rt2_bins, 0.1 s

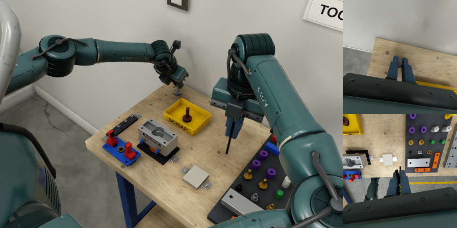R 496 -196 223, -2 0 -100, 20 -98 0, 4. L 734 143 47, 49 1 -87, 0 -100 -1, 10. Base. Camera 57 -368 707, 56 45 -69, 64 -77 2

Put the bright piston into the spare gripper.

0 128 128 128 128 128 128 254 128 128 140 128 128 128 254 128 128 128
